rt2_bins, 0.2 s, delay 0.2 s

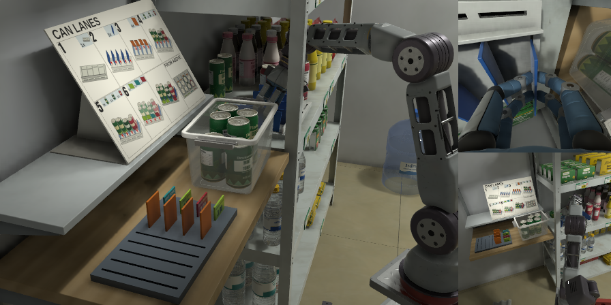R 408 -556 68, 49 -18 -85, 81 47 36, 0, tips 18 -8 145, 18 6 146, -18 7 146, -18 -7 146. Base. Camera 1387 407 600, -59 -68 -44, -75 66 -1

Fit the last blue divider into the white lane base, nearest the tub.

0 129 133 127 121 141 128 255 128 128 128 128 128 128 128 128 128 128 128 128 128 128 128
